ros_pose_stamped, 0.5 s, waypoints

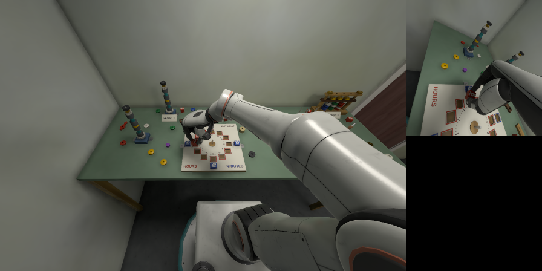R 430 199 881, 1 1 -100, 54 84 1, 9, tips 21 45 176, 22 87 178, 10 64 89, -14 60 80, -31 59 73. Base. Head 0 50. Camera 17 157 1410, 64 0 -77, 0 -100 0
pose: {position: {x: 0.4305, y: 0.1988, z: 0.8810}, orientation: {x: 0.280, y: 0.960, z: 0.005, w: 0.005}}
gripper: {position: 0.0091}
thumb: {thumb_x: 0.0214, thumb_y: 0.0449, thumb_z: 0.1764}
index: {index_x: 0.0220, index_y: 0.0867, index_z: 0.1781}
middle: {middle_x: 0.0096, middle_y: 0.0639, middle_z: 0.0895}
ring: {ring_x: -0.0141, ring_y: 0.0601, ring_z: 0.0801}
little: {little_x: -0.0309, little_y: 0.0592, little_z: 0.0728}
base: {forward: 0.0000, left: 0.0000, turn_left: 0.000}
head: {pan: -0.001, tilt: 0.873}

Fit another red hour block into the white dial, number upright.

pose: {position: {x: 0.3822, y: 0.1203, z: 0.8686}, orientation: {x: 0.042, y: 0.999, z: 0.001, w: -0.002}}
gripper: {position: 0.0000}
thumb: {thumb_x: 0.0232, thumb_y: 0.0598, thumb_z: 0.1724}
index: {index_x: 0.0238, index_y: 0.0733, index_z: 0.1741}
middle: {middle_x: 0.0095, middle_y: 0.0639, middle_z: 0.0894}
ring: {ring_x: -0.0147, ring_y: 0.0598, ring_z: 0.0805}
little: {little_x: -0.0302, little_y: 0.0588, little_z: 0.0733}
base: {forward: 0.0000, left: -0.0001, turn_left: 0.000}
head: {pan: 0.002, tilt: 0.874}
